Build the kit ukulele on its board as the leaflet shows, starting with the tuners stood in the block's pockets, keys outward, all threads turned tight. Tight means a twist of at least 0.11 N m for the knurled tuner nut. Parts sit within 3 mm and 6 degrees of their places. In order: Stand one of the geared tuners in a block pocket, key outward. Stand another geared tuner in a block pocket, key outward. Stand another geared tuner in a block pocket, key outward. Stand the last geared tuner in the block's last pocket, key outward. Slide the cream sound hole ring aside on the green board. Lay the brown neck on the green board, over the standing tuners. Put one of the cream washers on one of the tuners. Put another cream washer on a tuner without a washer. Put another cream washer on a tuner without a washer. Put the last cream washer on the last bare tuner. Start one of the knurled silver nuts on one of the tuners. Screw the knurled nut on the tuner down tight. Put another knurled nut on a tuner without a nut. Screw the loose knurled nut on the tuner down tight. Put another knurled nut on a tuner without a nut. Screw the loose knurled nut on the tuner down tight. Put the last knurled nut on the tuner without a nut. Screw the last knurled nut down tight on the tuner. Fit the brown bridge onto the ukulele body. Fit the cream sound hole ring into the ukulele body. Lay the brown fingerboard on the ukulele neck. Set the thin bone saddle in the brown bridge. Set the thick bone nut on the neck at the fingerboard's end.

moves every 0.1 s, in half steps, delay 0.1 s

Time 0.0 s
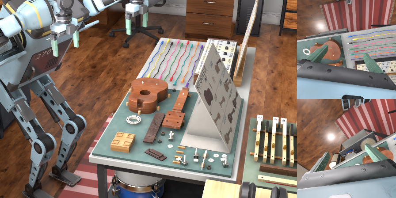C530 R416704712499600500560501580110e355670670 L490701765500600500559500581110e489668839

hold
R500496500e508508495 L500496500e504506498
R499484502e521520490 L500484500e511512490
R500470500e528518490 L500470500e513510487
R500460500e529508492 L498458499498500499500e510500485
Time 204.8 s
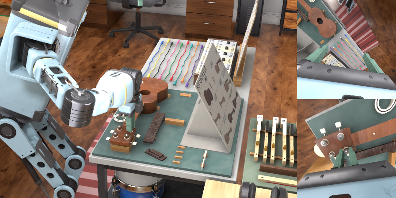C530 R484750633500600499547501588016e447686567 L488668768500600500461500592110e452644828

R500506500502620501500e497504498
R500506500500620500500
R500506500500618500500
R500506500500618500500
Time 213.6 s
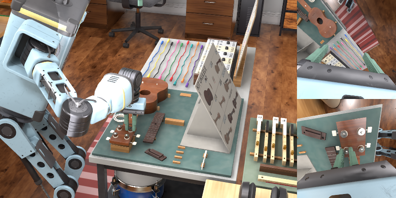C530 R484750633500600499402500518016e444695568 L488668768500600500461500592110e452644828

hold
R500502500500500500510
R500500500500492500500
R500498500500454500500
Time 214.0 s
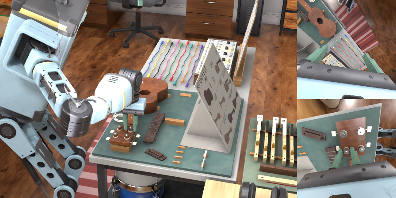C530 R484750633500600499402500518026e444696568 L488668768500600500461500592110e452644828

R500498500500414500500
R500500500500396500500
R500500500500392500500e502486497
R500500500500390500500
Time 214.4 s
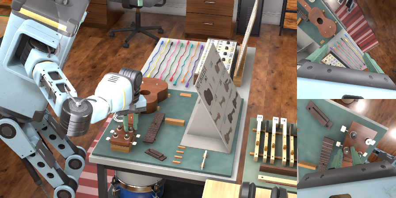C530 R484750633499600500410499457026e444695568 L488668768500600500461500592110e452644828

R500500500500392500500
R500500500500392500500
R500500500500392500500
R500502500500392500500e503490499
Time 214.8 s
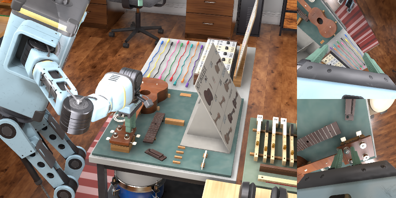C530 R484750633499600500469499405026e445693567 L488668768500600500461500592110e452644828

R500500500500390500500
R501500498501392498500
R500500500501392498500
R500500500500392500500
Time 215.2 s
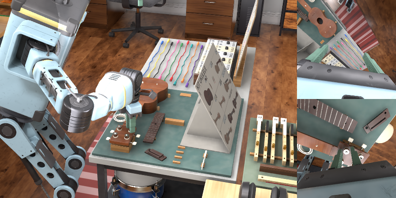C530 R484750633499600500548500412026e445691567 L488668768500600500461500592110e452643828

R500500500500392500500e504488500
R500500500500392500500
R500500500500392500500
R500500500500392500500
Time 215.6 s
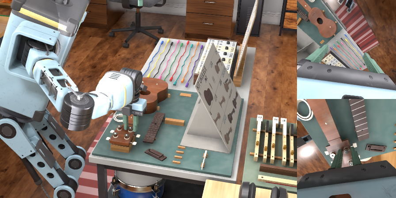C530 R484750633499600499597501475026e446689567 L488668768500600500461500592110e452643828

R500500500500398500500
R500500500500436500500
R500500500500478500500
hold
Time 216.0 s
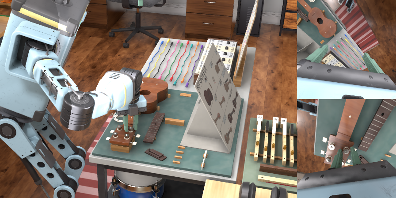C530 R484750633499600499595501532026e446689567 L488668768500600500461500592110e452643828

R500500500500500500500
hold
R500500500500500500474
hold
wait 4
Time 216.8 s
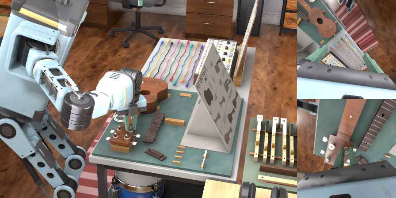C530 R484750633499600499594501533016e446689567 L488668768500600500461500592110e452643828

R500502500500508500500
R500504500500544500500e499496497
R500506500500582500500
R500506500500598500500
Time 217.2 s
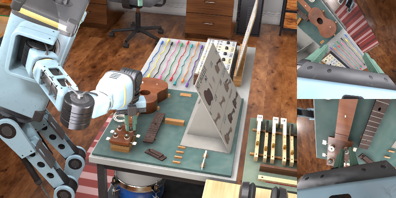C530 R484750633499600499599501511016e446689567 L488668768500600500461500592110e452644828

R500506500500602500500
R500506500500604500500
R500506500500604500500e499506502
R500506500500602500500
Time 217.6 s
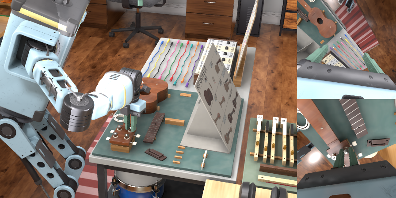C530 R484750633499600499580500440016e446690567 L488668768500600500461500592110e452644828

R500506500502604501500
R500506500502604501500
R500506500500604500500e500506500
R500506500500604500500
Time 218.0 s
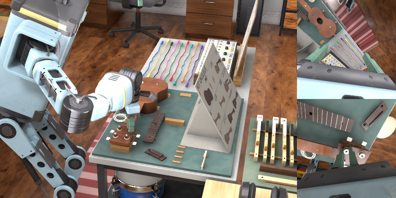C530 R484750633499600500516500401015e445692567 L488668768500600500461500592110e452643828

R500506500500600500500
R500506500500576500500
R500506500499548502500
R500504500499530502500
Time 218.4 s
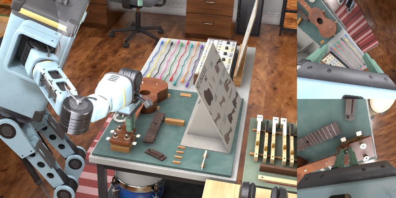C530 R484750633500600499456499410016e445693567 L488668768500600500461500592110e452644828

R500504500502518501500
hold
R500504500500504500500
hold
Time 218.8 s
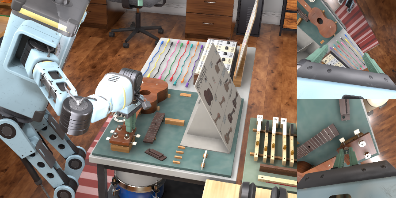C530 R484750633499600500447499415016e445694567 L488668768500600500461500592110e452644828

hold
R500504500500520500500
R500504500500536500500
R500504500500538500500
R500504500500534500500e500498500
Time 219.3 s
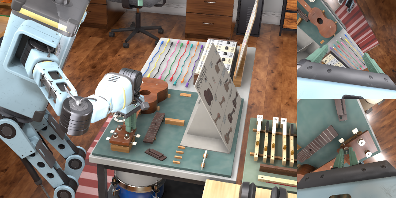C530 R484750633499600499437499422016e445694567 L488668768500600500461500592110e452644828

R500504500500526500500
R500504500500516500500
hold
hold
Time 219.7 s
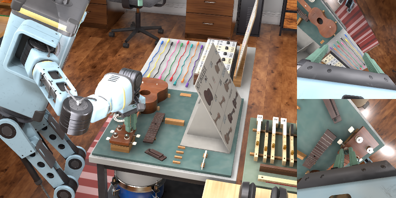C530 R485750633500600499424499435016e445694567 L488668768500600500461500592110e452644828

R499504502500518500500
R499504502500536500500
R500504500502538501500
R500504500502532501500
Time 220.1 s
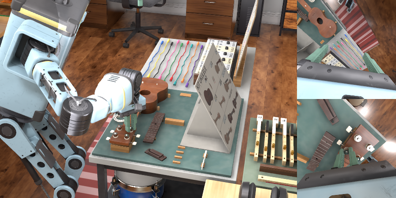C530 R484750633500600499416499446015e444694567 L488668768500600500461500592110e452644828

R500502500500524500500
R500502500500518500500
hold
hold
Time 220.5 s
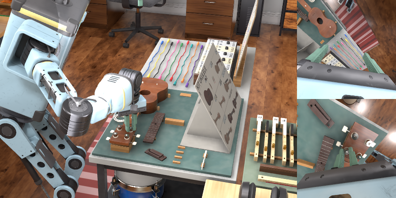C530 R484751633500600500408499461015e444695567 L488668768500600500461500592110e452644828

R500502500500502500511
hold
R500502500500502500500
hold
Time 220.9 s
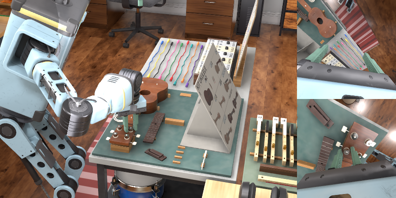C530 R484751633499600500407499462026e444695567 L488668768500600500461500592110e452644828

hold
hold
R510478492500492500500
R524462477500482500500
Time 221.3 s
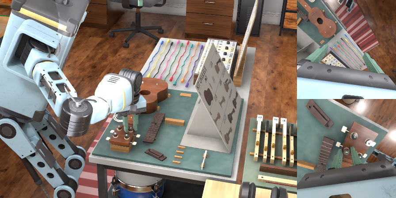C530 R484751633499600500407499462026e444695568 L488668768500600500461500592110e452644828

R552486453500470500500
R575524429500458500500
R584544421500452500500
R578546427500454500500e510502507
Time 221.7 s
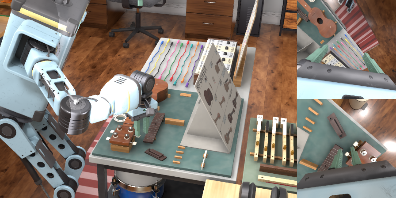C530 R497750621499600500420499440026e444693567 L488668768500600500461500592110e452644828

R554540449498466499500e510502507
R531532470499478497500
R512520489
hold
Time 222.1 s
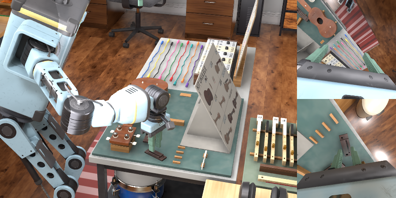C530 R507758612499600500435499424026e445694568 L488668768500600500461500592110e452643828

R500500500
hold
R500500500500500500514
hold
hold
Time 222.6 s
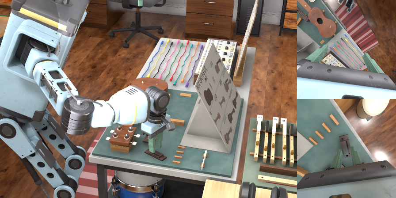C530 R508758612499600500435500424034e445694568 L488668768500600500461500592110e452643828

hold
R500504500
R500518500
R500532500499498502500
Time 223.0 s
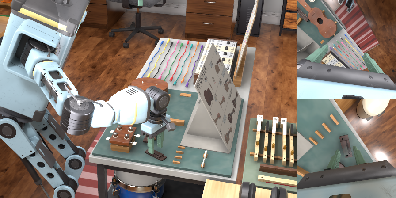C530 R508759612499600500435500424040e445694568 L488668768500600500461500592110e452643828

R500530500
R500520500
R500510500
hold
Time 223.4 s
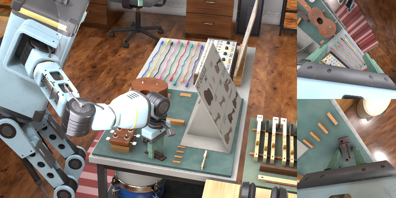C530 R508764612499600500436499423040e446696569 L488668768500600500461500592110e452643828

R500500500
hold
R500500500501500498460
hold
R500500500500500500500
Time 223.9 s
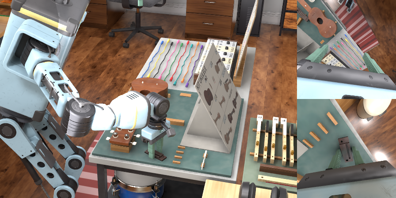C530 R508765612499600500436500423028e446696569 L488668768500600500461500592110e452643828

hold
hold
hold
R501462503500498500500
R500426512500496500500
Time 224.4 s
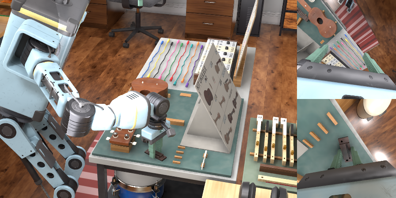C530 R508764612499600500436499423027e446696569 L488668768500600500461500592110e452643828

R499414538500492500500
R496426569499488502500
R497452596500488500500e551490531
R499480612500488500500e562504545
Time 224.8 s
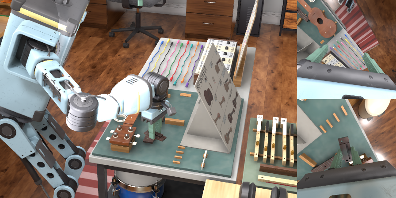C530 R507747623500600500441499419027e449692570 L488668768500600500461500592110e452643828

R499496616500488500500e565518559
R498498618500488500500e565516566
R498500618502488501500e563512572
R498502618502488501500
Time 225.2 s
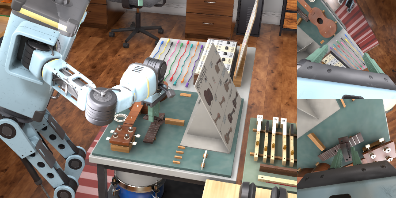C530 R506746648499600499449499414027e463694582 L488668768500600500461500592110e452643828

R498500618500488500500
R498500618500488500500
R498500618501488498500
R498500618501488498500
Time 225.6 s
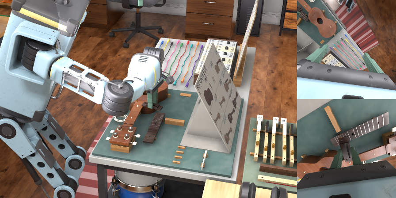C530 R506746674499600499457499410027e475697601 L488668768500600500461500592110e452644828

R499500616500488500500
R498500618500488500500
R498500618501488498500
R498500618501488498500
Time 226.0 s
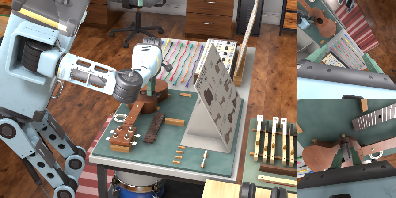C530 R505746699499600499466499406027e483698623 L488668768500600500461500592110e452644828

R498500613500488500500
R498502606500490500500
R498504577503492499500
R498506547
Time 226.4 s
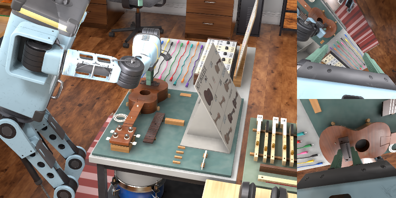C530 R504746723499600499474498404027e484696647 L488668768500600500461500592110e452644828

R501504520501498498500
R501502506
hold
hold
R500508500
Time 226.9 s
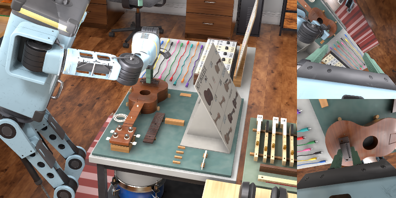C530 R504747727500600499475499403027e483696653 L488668768500600500461500592110e452644828

R500514500500502500500
R500512500
R500508500
R500510500
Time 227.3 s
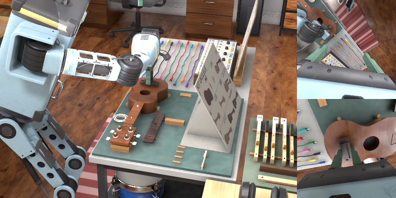C530 R504749727500600499474499403027e482697653 L488668768500600500461500592110e452644828

R500514500
hold
R500510500
hold
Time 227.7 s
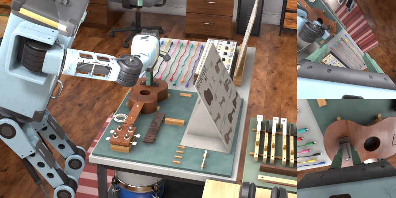C530 R504750727500600499474499403027e482697654 L488668768500600500461500592110e452644828

hold
R499506497
R500504496
R499502497
R500502500
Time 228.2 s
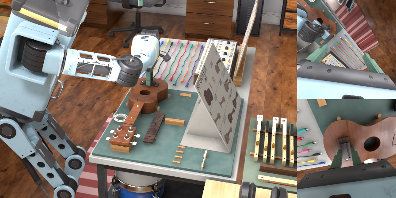C530 R504750727500600500474500403027e482697653 L488668768500600500461500592110e452644828

R501502503
R502502504
R502502501
hold
R503502499
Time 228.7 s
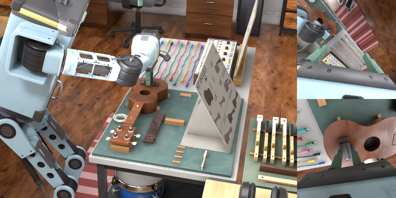C530 R504750727500600499474499403027e482697654 L488668768500600500461500592110e452644828

R504502498
R501502498
hold
R497502501
R494502501
